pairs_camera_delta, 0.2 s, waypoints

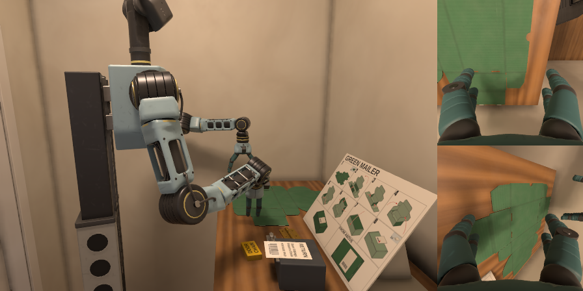R 130 203 1017, 2 56 83, 1 -83 56, 112, tips 19 -64 131, 19 64 131, -19 64 131, -19 -64 131. L 118 115 1274, 2 98 19, -100 1 3, 112, tips 19 66 131, 19 -66 131, -19 -66 131, -19 66 131. Base. Camera 1260, -1 -98 -19

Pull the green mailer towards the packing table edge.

R: position x=+0 y=+2 z=+0 grip=-21 thumb thumb_x=+0 thumb_y=+12 thumb_z=+0 index index_x=+0 index_y=-12 index_z=+0 middle middle_x=+0 middle_y=-12 middle_z=+0 ring ring_x=+0 ring_y=+12 ring_z=+0 | L: position x=+25 y=+55 z=+12 rotation rx=+0.0 ry=-0.4 rz=-0.1 index index_x=+0 index_y=+0 index_z=+0 middle middle_x=+0 middle_y=+0 middle_z=+0 | base forward=+0 left=+0 turn_left=+0.0
